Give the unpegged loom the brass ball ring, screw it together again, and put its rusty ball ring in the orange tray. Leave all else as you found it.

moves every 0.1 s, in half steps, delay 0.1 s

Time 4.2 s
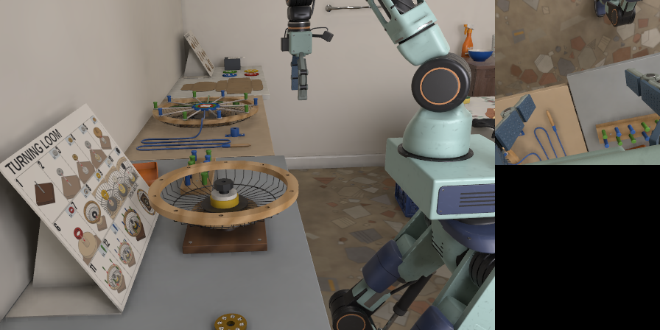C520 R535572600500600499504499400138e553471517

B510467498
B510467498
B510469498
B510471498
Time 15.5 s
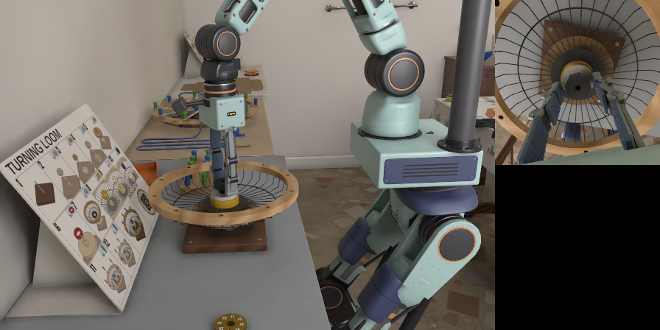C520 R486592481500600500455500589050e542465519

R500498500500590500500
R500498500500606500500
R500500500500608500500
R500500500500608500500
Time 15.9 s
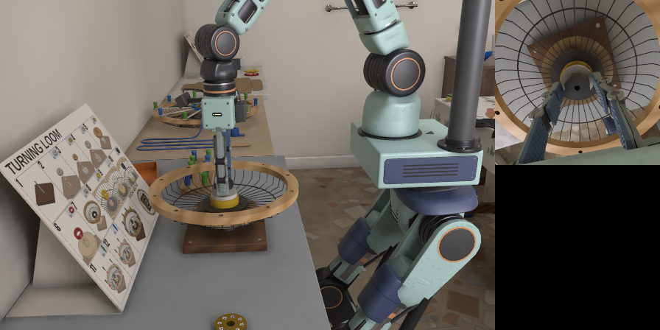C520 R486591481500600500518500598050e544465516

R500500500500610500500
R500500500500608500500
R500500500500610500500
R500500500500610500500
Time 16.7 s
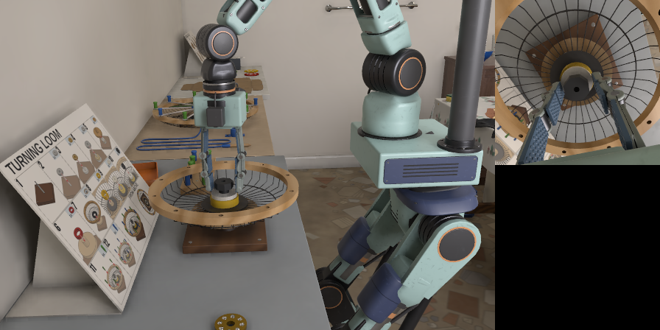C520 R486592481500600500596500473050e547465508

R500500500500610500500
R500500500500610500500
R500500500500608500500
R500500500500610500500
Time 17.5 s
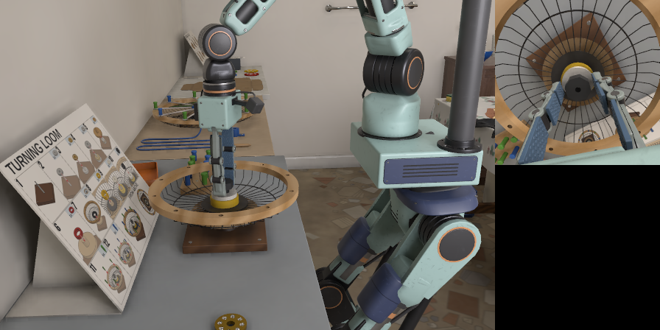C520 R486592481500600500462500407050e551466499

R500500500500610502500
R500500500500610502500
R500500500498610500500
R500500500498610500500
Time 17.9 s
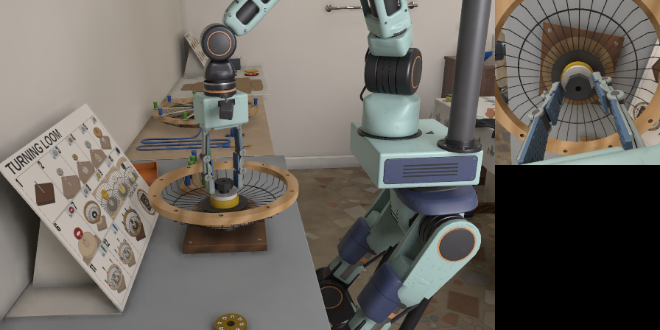C520 R486591481500600500406500466050e554467493

R500500500500610500500e515514462
R500500500500612500500
R500502498500610500500
R500500500500602500500
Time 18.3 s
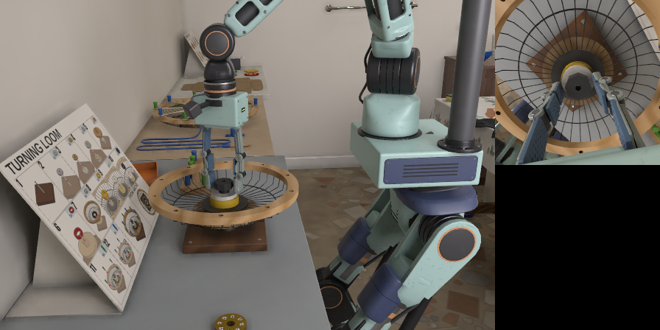C520 R486591481500600500407500538050e557470485

R500500500500584500500
R500500500500562500500
R500500500500532500500
R500500500
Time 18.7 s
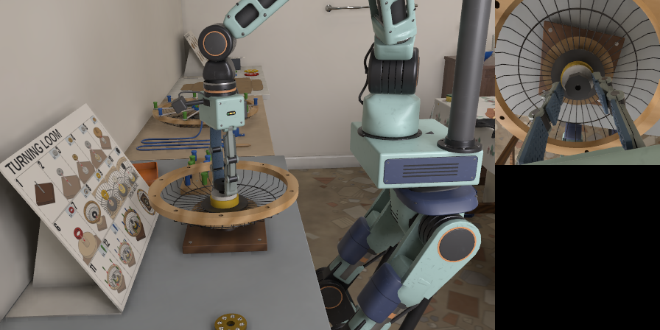C520 R486592481500600500458500591050e559473479

hold
hold
R500500500500500500477
hold
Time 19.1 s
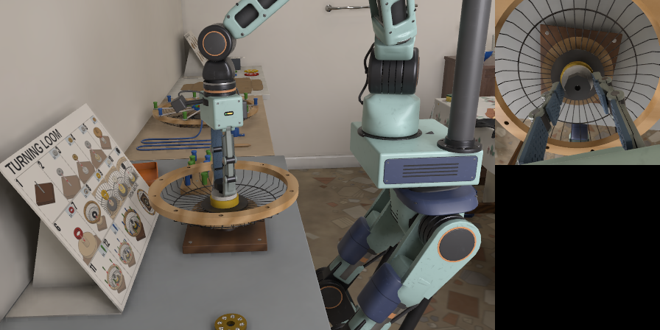C520 R486592481500600500462500593050e559473479

hold
hold
hold
hold
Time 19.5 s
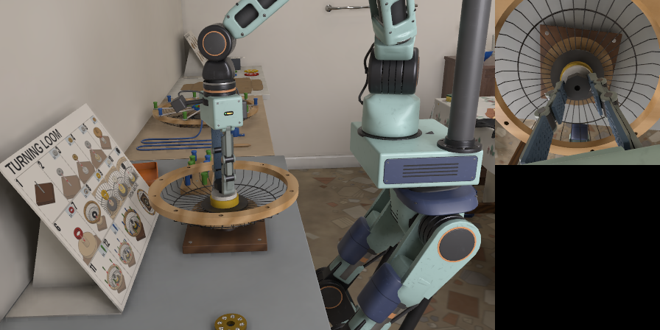C520 R486592481500600500462500593037e559473479

R500500500500488500500
R500500500500462500500
R500500500500434500500
R500500498500412500500
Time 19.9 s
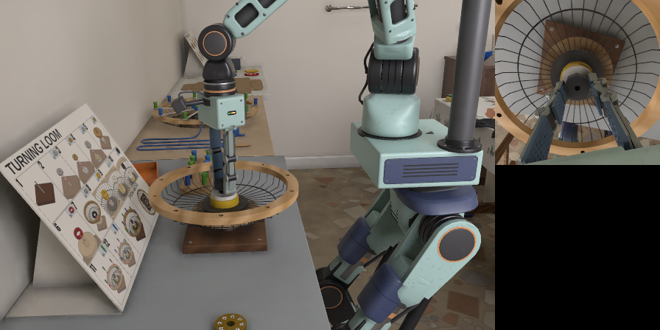C520 R486591482500600500444500583037e559472480

R502500498500396500500
R502500498502390500500
R502500498502388500500
R502500498500388500500
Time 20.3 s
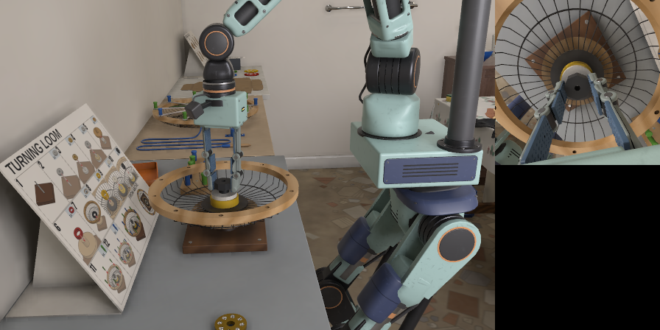C520 R485591482500600500402500520037e556469488

R502500498500392500500e491492524
R502500498500388500500
R504500498500390500500
R504500498500390500500
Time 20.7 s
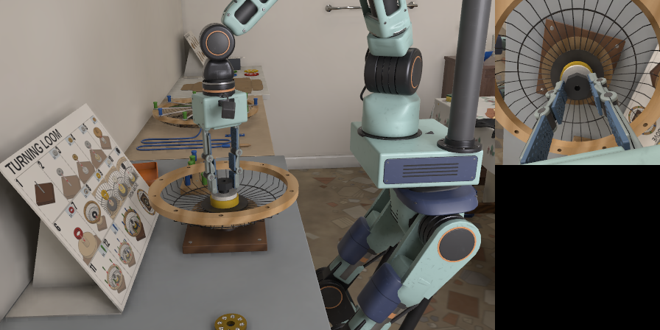C520 R485591482500600500419500441037e553467494

R504500498500388500500
R504500498500390500500
R504502500500390500500
R504502500500388500500
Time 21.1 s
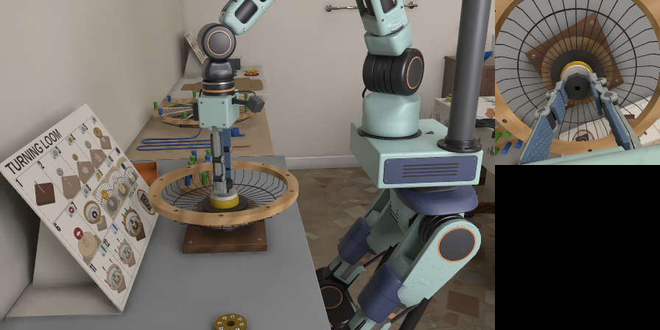C520 R485591481500600500490500400037e551465500

R504502500502390500500
R504502500502388500500
R504502500502390500500e494498514
R504502502502388500500
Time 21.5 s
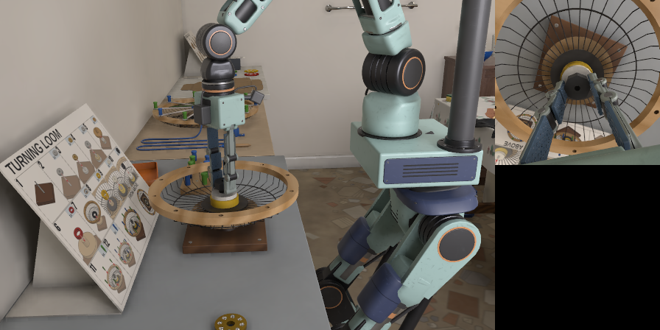C520 R485591481500600499567499426037e549465505

R504502502502390500500
R504502502502392500500
R504502502502388500500
R504502502502388502500
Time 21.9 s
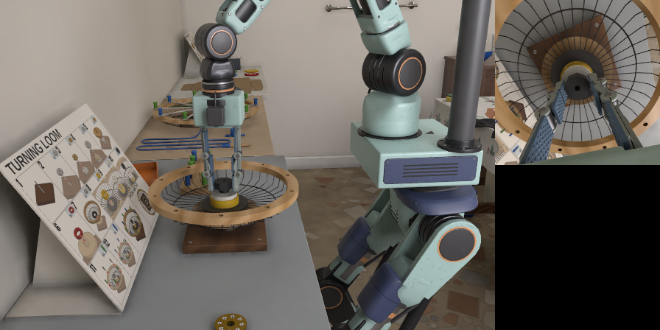C520 R485591481501600500600499501037e547465509

R502502502502390502500
R502502502500390500500e496500512
R502502502500392500500
R502502502500392500500
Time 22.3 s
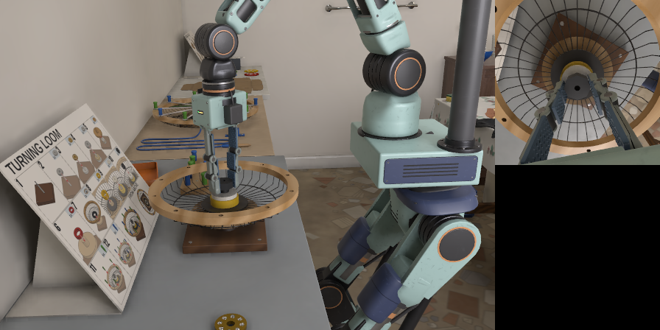C520 R485591481500600500565500576037e545465513

R502502502500392500500
R502502500500388500500
R500502500500396500500
R500502500500412500500
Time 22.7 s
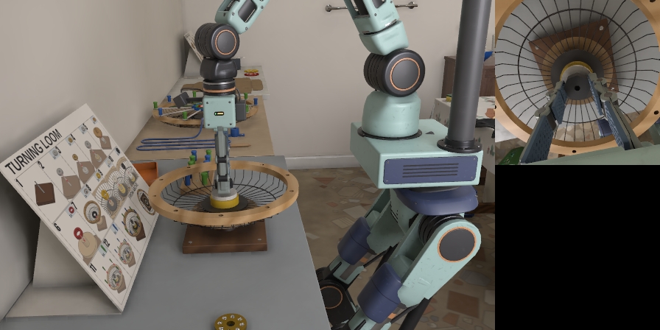C520 R486591481500600500489500599037e543465517

R500502500500436500500
R502502500500470500500
hold
hold
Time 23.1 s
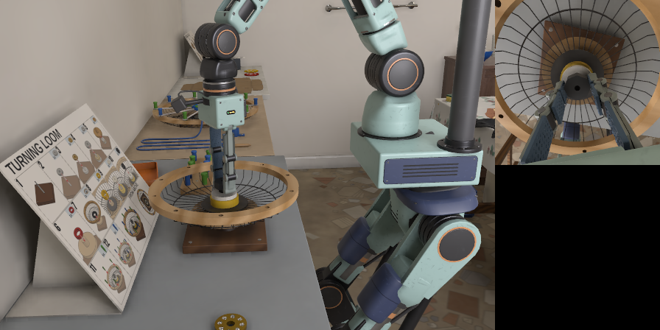C520 R485591481500600500452500588037e542465520

R502502500500500500513
hold
hold
R498500498
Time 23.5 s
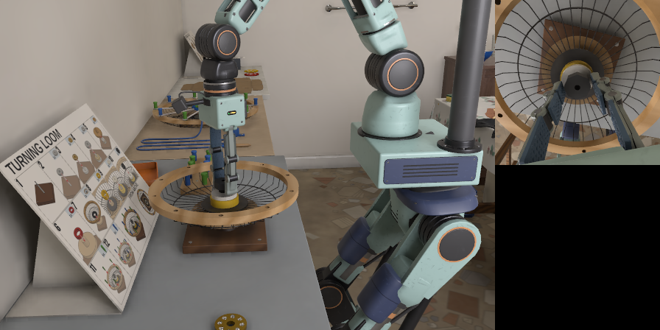C520 R486591481500600500452500588050e542465520

R498500498500512500500
R500500500500538500500
R500500500500566500500
R500500502500592500500
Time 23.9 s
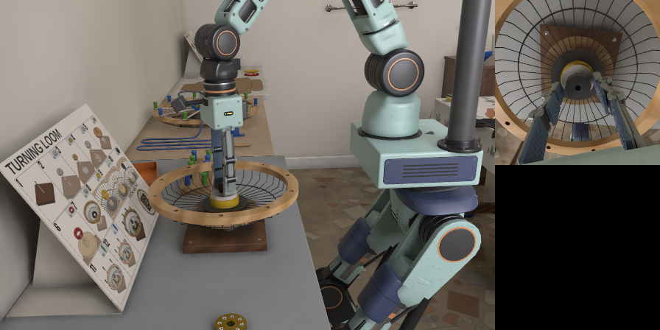C520 R486591481500600500470500595050e542465519

R500500500500604500500
R500500500500608500500
R498498500500612500500
R500498500500610500500
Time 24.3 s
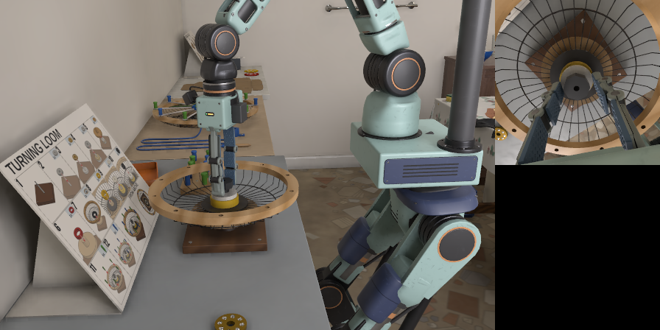C520 R486591481500600500547500588050e544465515

R500500500500610500500e513498476
R500500500500610500500
R500500500500610500500
R500500500500612500500
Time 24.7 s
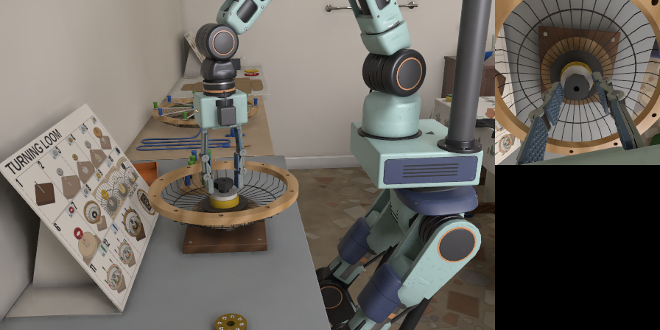C520 R486591481500600500597500524050e546465511

R500500500500610500500
R500500500500610500500
R500500500500608500500
R500500500500612500500
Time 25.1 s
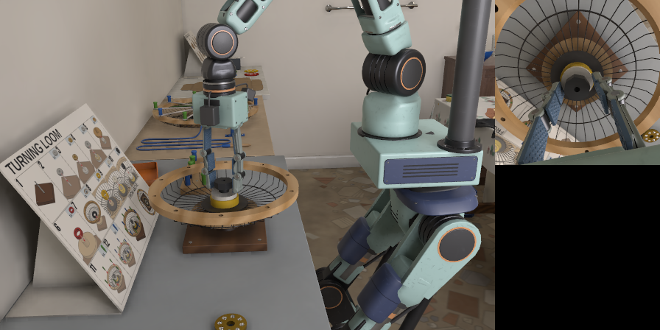C520 R486591481500600500583500444050e548465507

R500500500500612500500
R500500500500610500500e511502474
R500500500500608500500
R500500500500612500500
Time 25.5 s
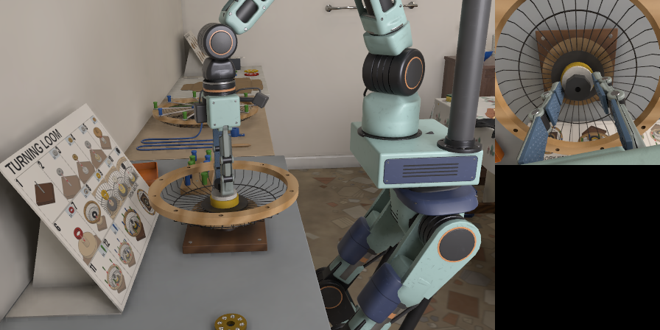C520 R486591481500600500514500401050e550465502

R500500500498610500500
R500500500498610500500
R500500500500610500500
R500500500500612500500
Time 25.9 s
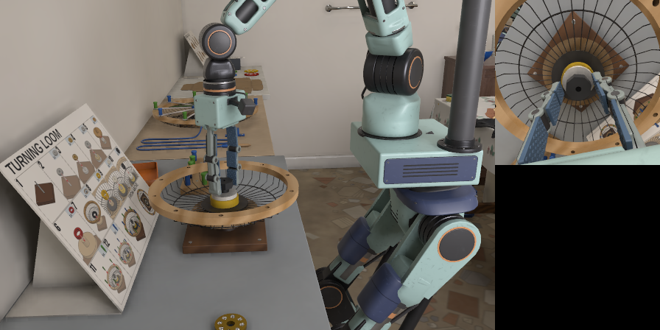C520 R486591482500600499435500424050e552466498

R500500500500608500500e513508468
R500500500500610500500
R500500498500608500500
R500502500500612500500
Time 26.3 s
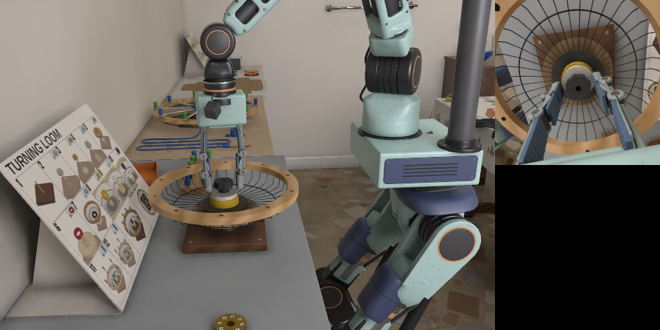C520 R486591481500600500401500485050e555467491

R500500500500608500500
R500500500500610500500
R500500500500604500500
R500500500500586500500
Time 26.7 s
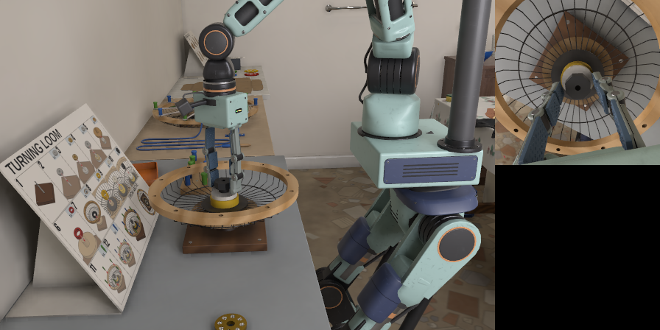C520 R486591481500600500430500572050e557470484

R500500500500562500500
R500500500500530500500
hold
hold
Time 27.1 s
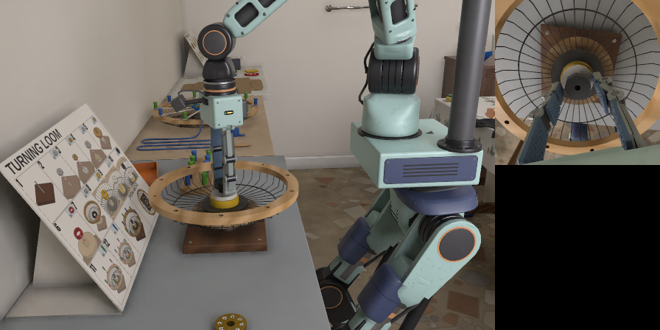C520 R486591481500600500462500593050e559472480

R500500500500500500477
hold
hold
hold
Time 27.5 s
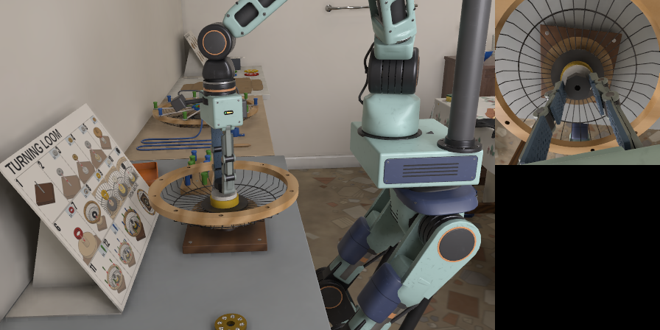C520 R486591481500600500462500593039e559472480

hold
hold
R500500500500498500500
R500500500500476500500
R500500500500448500500e496494512
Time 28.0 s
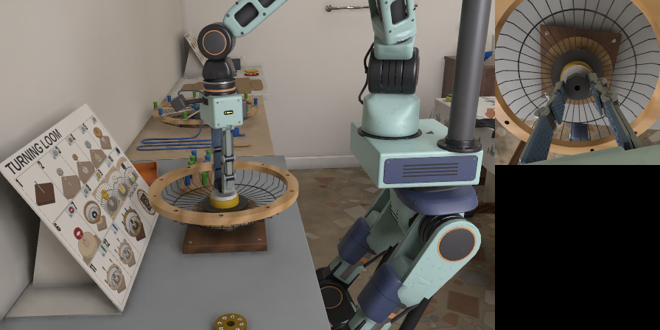C520 R486591481500600500462500592038e559472480

R500502500500420500500
R500502500502400500500
R500502498502392500500
R502502498500390500500
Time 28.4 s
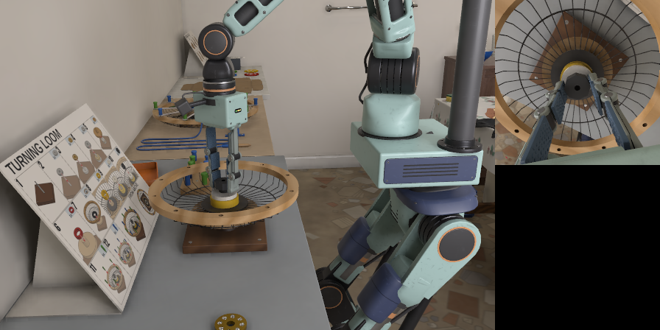C520 R485591482500600500418500558038e557470485

R502502498500390500500
R502502498500388500500
R502502498500390500500
R502502498500390500500
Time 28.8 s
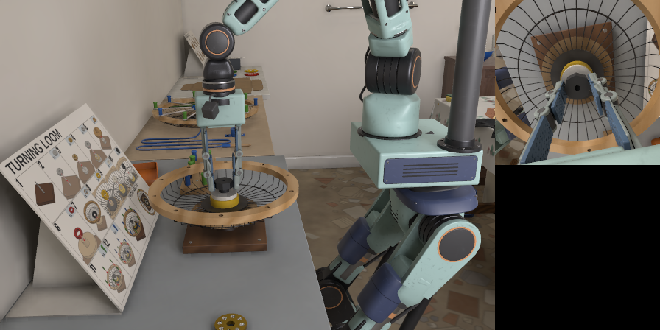C520 R485591482500600500402500479038e554467492

R504502498500388500500
R504502498500390500500
R504502500500388500500
R504502500500390498500e493498518
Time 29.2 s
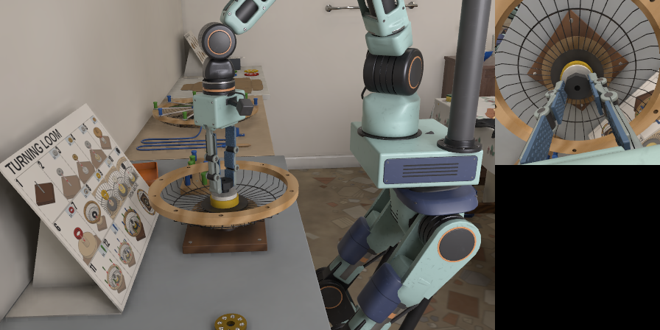C520 R485591481499600500451500413038e552466498

R504502500500392498500
R504502500500390498500
R504502500502390498500
R504502500502390500500
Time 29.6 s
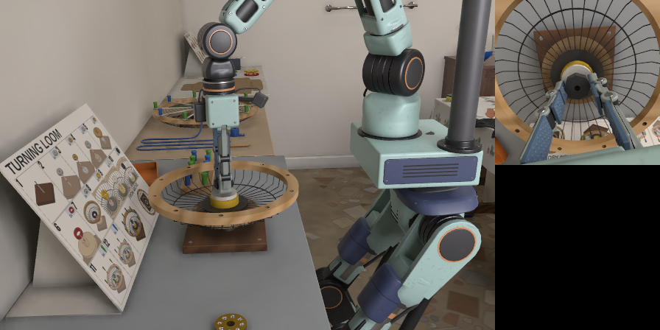C520 R485591481500600499532500405038e550465503

R504502502502390500500
R504502502502390500500
R504502502502392500500
R504502502502390500500
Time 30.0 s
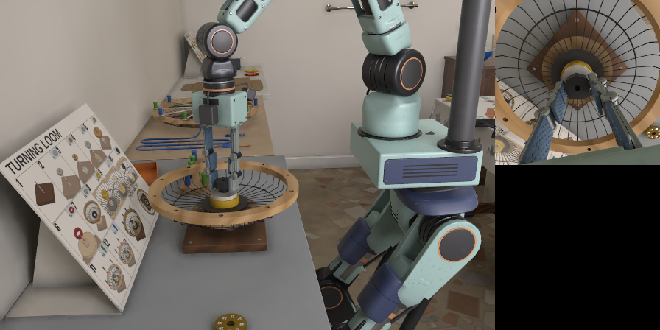C520 R485591481500600499592500460038e548465508

R502502502502390500500
R502502502502390500500e494500510
R502502502502388500500
R502502502502390500500
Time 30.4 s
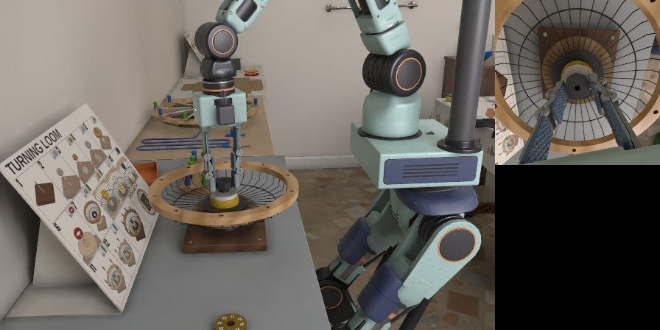C520 R485591481501600499591500542038e546465511

R502502502502392500500
R502502502500392500500
R500502502500390500500
R500502502502388500500
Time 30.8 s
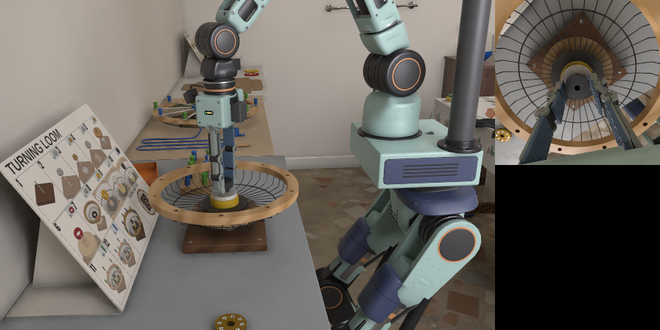C520 R486591481500600500531500595038e544465515

R500502500500406500500
R500502500500422500500
R500502500502454500500
hold
